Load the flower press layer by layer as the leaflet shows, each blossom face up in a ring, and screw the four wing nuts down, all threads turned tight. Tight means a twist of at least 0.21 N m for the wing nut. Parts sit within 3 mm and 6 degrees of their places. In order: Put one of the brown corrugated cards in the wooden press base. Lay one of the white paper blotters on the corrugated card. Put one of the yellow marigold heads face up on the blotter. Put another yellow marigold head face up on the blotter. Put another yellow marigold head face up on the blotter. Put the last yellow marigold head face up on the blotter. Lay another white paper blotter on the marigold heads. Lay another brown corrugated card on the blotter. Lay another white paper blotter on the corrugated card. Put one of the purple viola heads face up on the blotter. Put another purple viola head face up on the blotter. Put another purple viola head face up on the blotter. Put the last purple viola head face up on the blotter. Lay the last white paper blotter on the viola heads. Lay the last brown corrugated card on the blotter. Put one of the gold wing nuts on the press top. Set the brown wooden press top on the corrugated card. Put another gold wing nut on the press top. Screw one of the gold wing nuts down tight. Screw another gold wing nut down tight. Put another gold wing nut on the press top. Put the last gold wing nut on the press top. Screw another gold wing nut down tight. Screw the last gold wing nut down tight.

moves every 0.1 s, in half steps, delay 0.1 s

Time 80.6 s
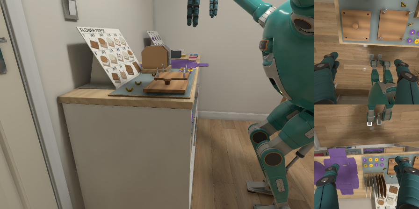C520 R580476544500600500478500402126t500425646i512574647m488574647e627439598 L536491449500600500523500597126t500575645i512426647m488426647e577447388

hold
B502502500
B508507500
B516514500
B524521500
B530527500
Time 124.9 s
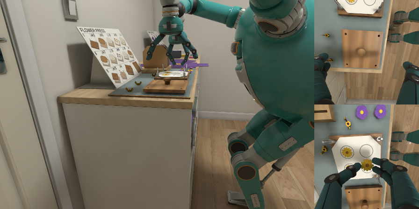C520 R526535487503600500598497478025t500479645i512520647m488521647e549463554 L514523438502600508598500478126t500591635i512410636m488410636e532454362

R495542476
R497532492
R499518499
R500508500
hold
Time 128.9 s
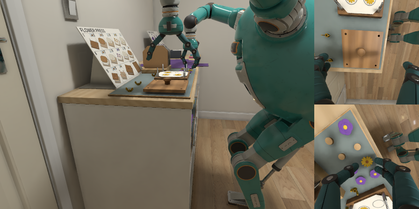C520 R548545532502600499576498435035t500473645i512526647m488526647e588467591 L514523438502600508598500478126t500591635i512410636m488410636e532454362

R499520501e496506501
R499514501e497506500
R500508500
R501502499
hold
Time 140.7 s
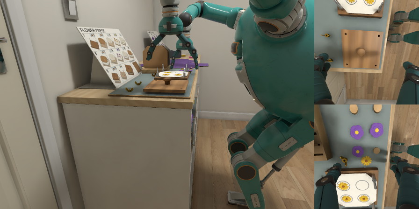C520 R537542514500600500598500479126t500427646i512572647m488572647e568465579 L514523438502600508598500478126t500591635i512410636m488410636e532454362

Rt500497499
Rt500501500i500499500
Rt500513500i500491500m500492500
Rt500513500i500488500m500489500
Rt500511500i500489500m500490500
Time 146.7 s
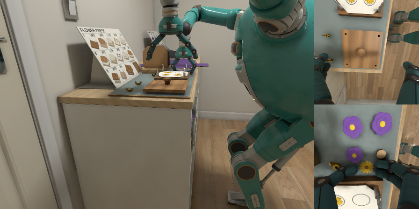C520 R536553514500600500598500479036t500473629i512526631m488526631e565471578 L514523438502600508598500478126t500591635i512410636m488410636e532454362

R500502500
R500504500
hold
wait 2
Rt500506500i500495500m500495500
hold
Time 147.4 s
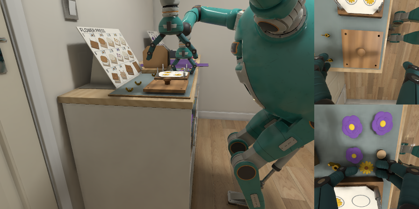C520 R536553514500600500598500479035t500473629i512526630m488526630e565471578 L514523438502600509598500478126t500591635i512410636m488410636e532454362

Rt500505500i500495500
R500502500i500495500m500495500
hold
Rt500502500
Rt500499500i500500499m500499500
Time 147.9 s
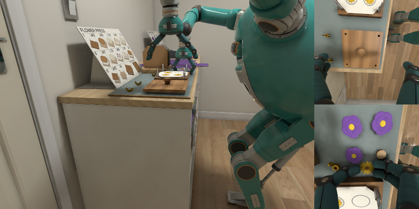C520 R536554514500600500598500479024t500478629i512519630m488520630e565471578 L514523438502600508598500478126t500591635i512410636m488410636e532454362

Rt500500499
Ri500499500
Rt500502499i500498500m500497499
R499502501
hold
Rm500497500
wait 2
R500500500
R500494500501500499500
R499488501
R500484500
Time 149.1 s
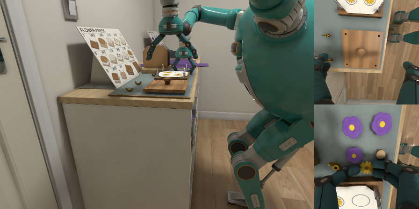C520 R536552514500600500598500479023t500478629i512518630m488519631e565471578 L514523438502600508598500478126t500591635i512410636m488410636e532454362

R500480500
R499476499
R497470500
R497464500
R493458499
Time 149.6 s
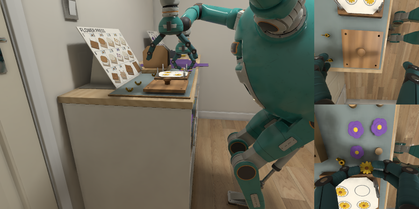C520 R536545514500600500598500479023t500478629i512518630m488519631e566467579 L514523438502600508598500478126t500591635i512410636m488410636e532454362

R487456499
R489462500
R493474499
R497486500
hold
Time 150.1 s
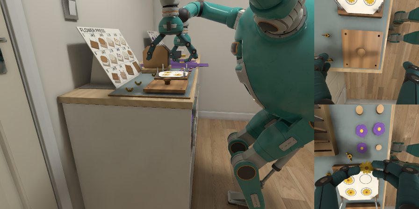C520 R534536514500600500598500479023t500478629i512518630m488519631e567464578 L514523438502600508598500478126t500591635i512410636m488410636e532454362

R499500501
hold
hold
hold
R496500487e490492487
R491500472
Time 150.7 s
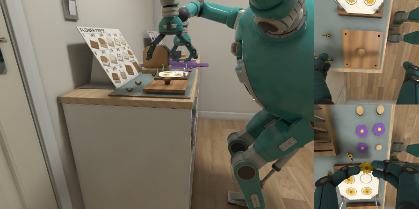C520 R533536513500600500598500479023t500478629i512518630m488519631e567463577 L514523438502600508598500478126t500591635i512410636m488410636e532454362

R485498452500500497500
R482500438499502496500
R482508438
R485520449
R491532469e474512472
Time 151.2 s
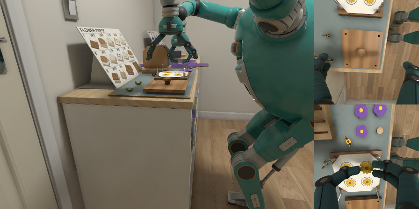C520 R529537499502600500598498479023t500478629i512518630m488519631e555465566 L514523438502600508598500478126t500591635i512410636m488410636e532454362

R497538486e484514485
R499530496e491514494
R500518500e497508500
hold
hold
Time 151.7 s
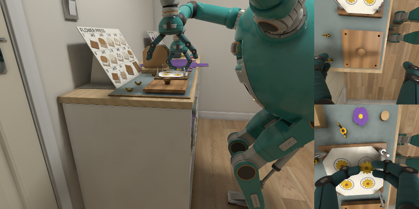C520 R528545496502600500598498478023t500478629i512518630m488519631e553467564 L514523438502600508598500478126t500591635i512410636m488410636e532454362

hold
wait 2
R500504500
R500508500
R501510501499500499500
R501510501
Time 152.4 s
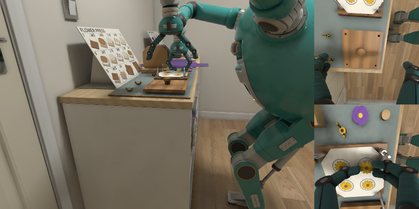C520 R528546496503600499598497478023t500478629i512518630m488519631e553468564 L514523438502600509598500478126t500591635i512410636m488410636e532454362

Rt500502500m500497498
R500502500
hold
hold
Rt500502499i500499500m500498499
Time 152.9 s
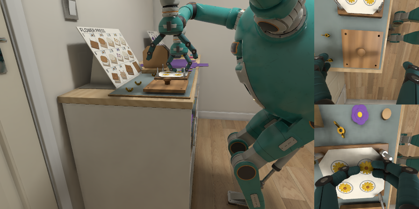C520 R528547497503600499598497478023t500478630i512518630m488519630e553468564 L514523438502600509598500478126t500591635i512410636m488410636e532454362

Rt500500499i500501500m500500501
Rt500498500i500502500m500502500
Rt500497500i500503500m500503500
Rt500495500i500507500m500507500
hold
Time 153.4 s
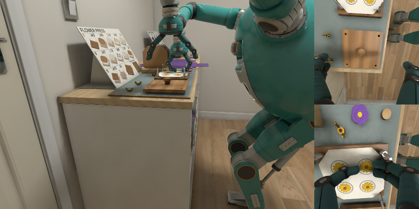C520 R528547497503600499598497478029t500475630i512521630m488522631e553468564 L514523438502600508598500478126t500591635i512410636m488410636e532454362

hold
hold
hold
hold
R500486500
R500460500
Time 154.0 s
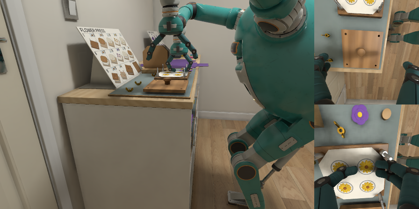C520 R528546497503600499598497478036t500473629i512525630m488526631e553468564 L514523438502600508598500478126t500591635i512410636m488410636e532454362

R499442499
R500438500
R500452500e510474498
Re506482497
R500496500
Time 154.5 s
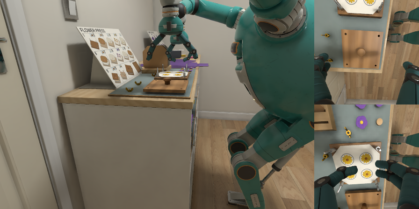C520 R529533497503600499598497479036t500473629i512525630m488526631e556461565 L514523438502600508598500478126t500591635i512410636m488410636e532454362

hold
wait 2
Rt500499502i500502502m500502502
Rt500490510i500512510m500512510
Rt500476516i500530517m500529516
Rt500463514i500536514m500535513
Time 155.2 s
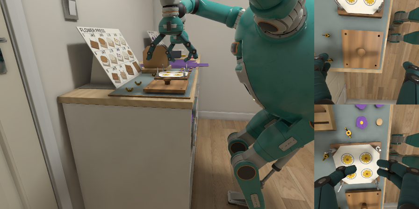C520 R529533497503600499598497479061t500461640i512540642m488540642e556461564 L514523438502600509598500478126t500591635i512410636m488410636e532454362

Rt500467506i500530506m500530506
Rt500479500m500516501
Rt500489498i500510499m500510499
Ri500506499
hold
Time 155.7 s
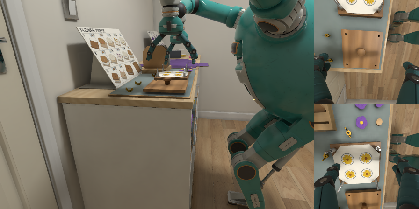C520 R529533497503600499598497479126t500426646i512573647m488573647e556461564 L514523438502600508598500478126t500591635i512410636m488410636e532454362

hold
Rt500511500i500492500m500492500
Rt500513500i500488500m500488500
Rt500511500i500489500m500489500
Rt500508499i500490499m500490499
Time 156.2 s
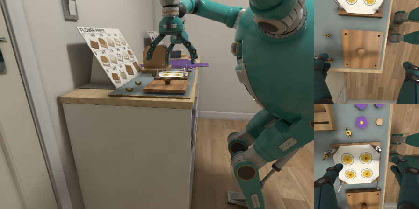C520 R529533497503600499598497479108t500437646i512563647m488562647e556461564 L514523438502600508598500478126t500591635i512410636m488410636e532454362

Rt500506500i500489500m500489500
Rt500505500i500489500m500489500
Rt500505500i500488500m500488500
Rt500507500i500489500m500489500
Rt500508500i500489500m500489500
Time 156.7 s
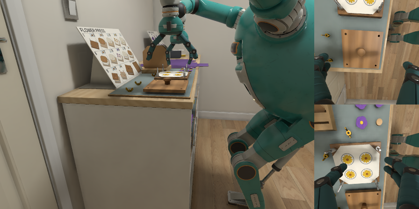C520 R529533497503600499598497479082t500447646i512546647m488545647e556461564 L514523438502600508598500478126t500591635i512410636m488410636e532454362

Rt500508500i500488500m500488500
Rt500508500i500488500m500488500
Rt500509500i500488500m500488500
Rt500509500i500495500m500495500
Rt500511500i500494500m500494500
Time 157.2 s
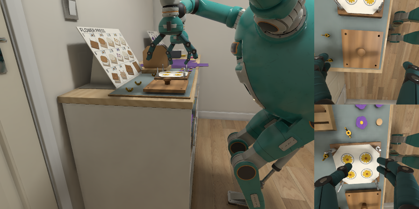C520 R529533497503600499598497479053t500460646i512530647m488530647e556461564 L514523438502600508598500478126t500591635i512410636m488410636e532454362

Rt500512500
Rt500501499i500497499m500497499
Rt500504499i500495499m500495499
Rt500501500i500499500m500499500
Rt500506500i500498500m500498500
Ri500498500m500498500
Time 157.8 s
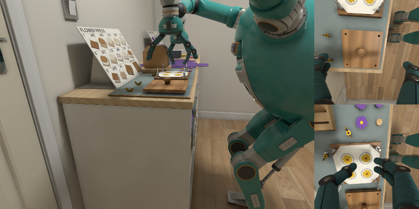C520 R529533497503600499598497479038t500469645i512525646m488524646e556461564 L514523438502600508598500478126t500591635i512410636m488410636e532454362

Rt500501500i500501500m500501500
Rt500501500m500502500
hold
hold
R496488507500506500500t500504500i500496500m500496500
R493472516501514501500t500511500i500489500m500489500
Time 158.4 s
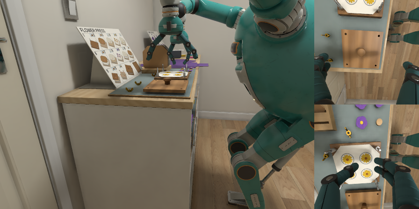C520 R528532497503600499597497477034t500474645i512525646m488525646e556461565 L514523438502600509598500478126t500591635i512410636m488410636e532454362

R489450528501524501500t500511500m500489500
R485434538501532501500t500503499i500498499m500498499
R480424550500540503500t500502500i500498500m500498500
R477426558501548501500t500502500i500498500m500498500e541470526
R473440571501554501500t500505499i500496499m500496499e540476525
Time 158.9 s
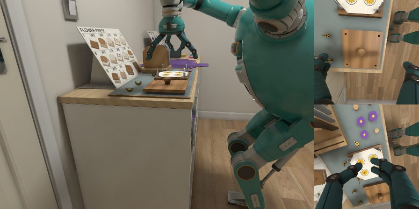C520 R524515509501600499584499446016t500483645i512516646m488516646e565454571 L514523438502600509598500478126t500591635i512410636m488410636e532454362

R467458583501556501500t500502500i500498500m500498500e537488528
R465476591501560501500t500501500i500499500m500499500e532500528
R463488598503564500500t500500501i500500501m500500501e529504525
R462492602501564499500t500502500i500499500m500499500e523508522
R460492601500564500500t500499500i500501500m500501500e519506518
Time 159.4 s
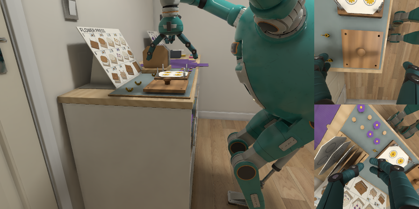C520 R514508534500600500541499409011t500486645i512514646m488514646e574454578 L514523438502600508598500478126t500591635i512410636m488410636e532454362

R460492601501564501500t500499500i500499500m500500501e513504513
R462492600501564501500i500500501m500500501e504506507
R466496587503558500500e500506503
R471498573503548500500m500500499e496504499
R481498548501532501500i500500499
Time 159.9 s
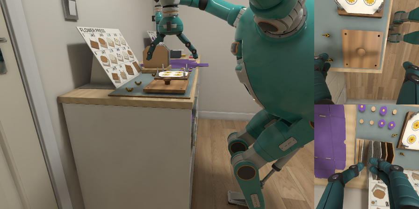C520 R504506559501600500486500401012t500485645i512514647m488514647e575455580 L514523438502600508598500478126t500591635i512410636m488410636e532454362

R489500528501518501500
R496500513
hold
R499500499500500500500
hold
hold
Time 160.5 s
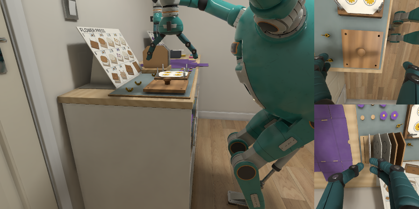C520 R503506563500600500478500403012t500485645i512514646m488514646e575456580 L514523438502600509598500478126t500591635i512410636m488410636e532454362

hold
R500508494
R500518489
R500524489
R500526492
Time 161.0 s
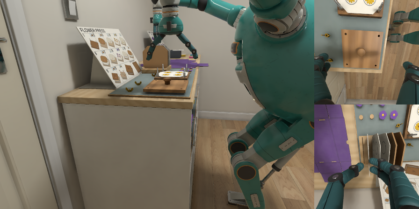C520 R503509561500600500478500402012t500485645i512514646m488514646e574457580 L514523438502600509598500478126t500591635i512410636m488410636e532454362

R500522494
R500518497
R500514500
R500510500
hold
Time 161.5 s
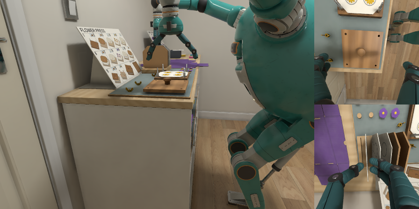C520 R503514560500600500478500402012t500485645i512514646m488514646e574458581 L514523438502600508598500478126t500591635i512410636m488410636e532454362

R499502499
Rm500500501
hold
Rt500503501i500497501m500497501 L500500503
R500504500t500504500m500495500 L504496515504500499500
R500506500t500505500i500496500m500495500 L510492532508500497500
Rt500505500i500495500m500494500 L516484558515500496500
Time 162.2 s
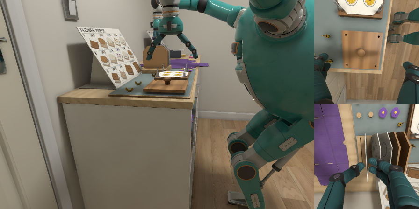C520 R502514560500600500478500402006t500488646i512511647m488510647e574459581 L514522440503599511598499478126t500591635i512410636m488410636e531454363

Rt500505500i500495500m500495500 L522480580521500495500
Rt500505500i500495500m500496500 L527476599527500495500e482488538
Rt500502499i500499500m500498499 L531472608531500494500e482486544
Rt500503498i500499499m500497498 L533470613532500492500e479492547
L531472611531500491500e477498550
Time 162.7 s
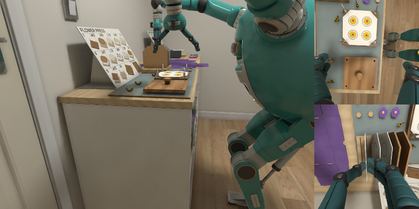C520 R502515560500600500478500402000t500491646i512507647m488507647e574459581 L521516465507594533597500478126t500591635i512410636m488410636e526451375

L531472611532500492500e478500551
L531472611532498492500e480502555
R500494500 L533474613532498492500e480502558
R503484500 L533474613532500492500e481504563
R511470497 L531472611531500494500e484504565
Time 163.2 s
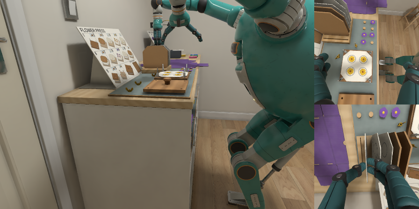C520 R503514560500600500478500402000t500491645i512507646m488507647e574458581 L530508497514580558598499478126t500591635i512410636m488410636e520451391

R527462495 L531472611531500494500e487506571
R551456491496500501500 L531474611532500492500e491504572
R575458486492500503500 L530480607532498492500
R593462482486500503500 L525488592528498494500
R602466479477500503500e594504541 L521496573524500495500
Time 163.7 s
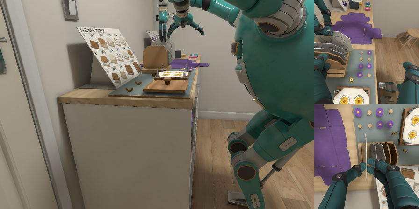C520 R516503557498600496478496403000t500492645i512508647m488507647e588456587 L539501527518560578597499478126t500591635i512410636m488410636e518452411

R602470479466500506500e607518542 L512504548520500497500
R597474480456500508500e615532539 L505506527513498498500
R585480485453500508500 L500504511
R571484488456500508500
R545490491466500506500
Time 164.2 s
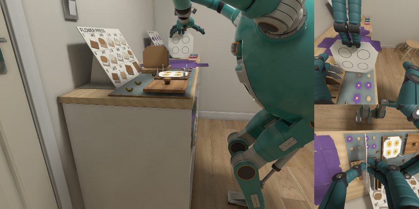C520 R541496551491592463480462410000t500492645i512508647m488507647e617463596 L542501537519550584598500478126t500591635i512410636m488410636e519452417

R524496495480500503500
R510500498492500500500
R503500500
hold
hold
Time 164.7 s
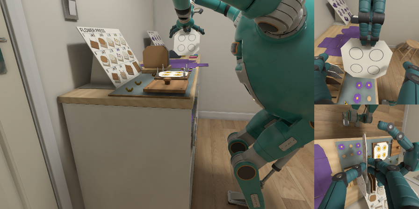C520 R546495550489587451481450416000t500492645i512508647m488507647e622466597 L541501536519550584598500478126t500591635i512410636m488410636e519452417

hold
L502506507504502499500
L502512516511504497500
L502520524517506497500
L503524528517506497500
L505522530514504497500
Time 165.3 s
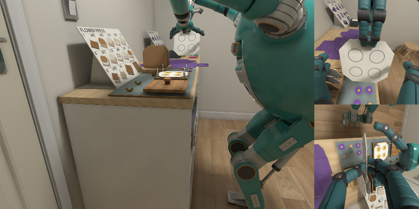C520 R546495550489587451480450416000t500492645i512508647m488507647e622466597 L542504540523542588597500475126t500591635i512410636m488410636e516459420

L506514528507504498500
L505508521503502500500
L502508513
L502502507
hold
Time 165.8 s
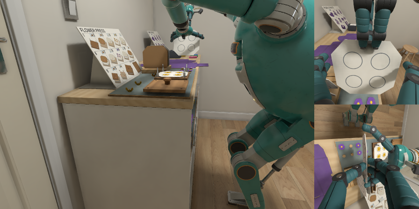C520 R546495550489587451480450416000t500492645i512508647m488507647e622466597 L543508546525538589596501473126t500591635i512410636m488410636e516463425

Ri500497498m500498499
hold
Lt500496503i500504503m500503502
Lt500488508i500512508m500511508
Lt500488508i500512508
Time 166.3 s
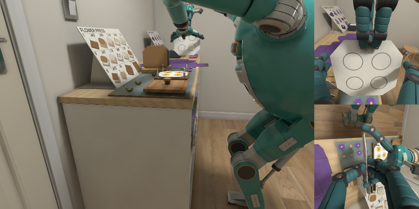C520 R546495550489587451480450416000t500492645i512507646m488507647e622466597 L543508546525538589596501473126t500588637i512412638m488412637e516463425

Lt500493505i500507505m500511507
Lt500499500i500501500m500499499
Lt500498500i500502500m500499498
Rt500502499i500499500m500496499 Lt500495502i500505502m500502501
Lm500504502
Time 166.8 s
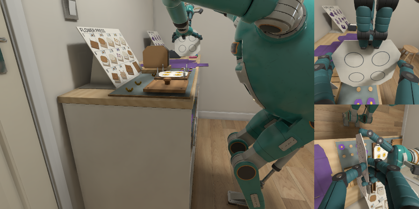C520 R546495550489587451480450416000t500492645i512507646m488508647e622466597 L543508546525538589596501473126t500581642i512418642m488418642e516463425

hold
hold
Li500504502
hold
Lt500504498i500501500m500498499
Lt500510494i500494496m500493495
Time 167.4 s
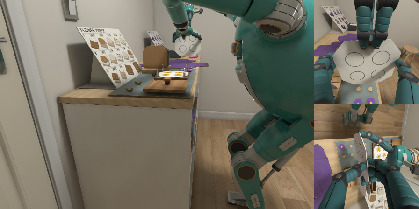C520 R546495550489587451481450415000t500491645i512507646m488508647e622466597 L543508546525538589596500473126t500577644i512420643m488421643e516463425

Lt500513492i500491494m500489493
Lt500510493i500491494
hold
L499500501i500498498
hold
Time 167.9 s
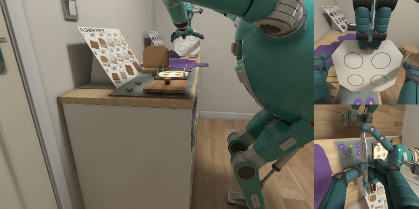C520 R546495550489587451480450416000t500491645i512508646m488507647e622466597 L543508546525538589596501473126t500591635i512410636m488411637e516463425

hold
L499498496
L497496492
L496494485
L494492480
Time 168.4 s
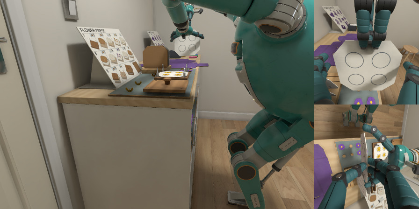C520 R546495550489587451480450416000t500491645i512508646m488507647e622466597 L543507545525538589596501473126t500591635i512410636m488411637e515463423

L493490479
L495492479
L496494485
L498496490
hold
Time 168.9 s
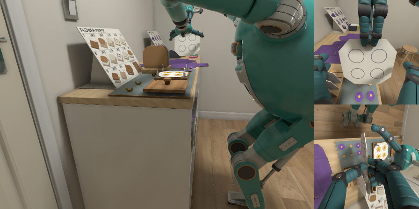C520 R546495550489587451480450416000t500491645i512508646m488507647e622466597 L541505540525538589596501473126t500591635i512410636m488411637e514465417

L499498499
hold
L500500500
hold
hold
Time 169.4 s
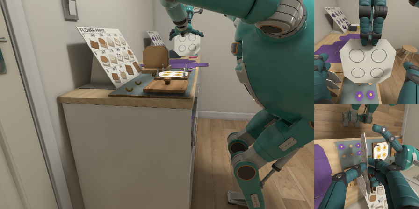C520 R546495550489587451480450416000t500491645i512508646m488507647e622466597 L541505540525538589596501473126t500591635i512410636m488411637e513465417

hold
L506506508503498497500e509474517
L509510517504498493500e520462528
L510512524504498493500e517466534
L509514528504498493500e518476539
L506510523503498497500e513486532
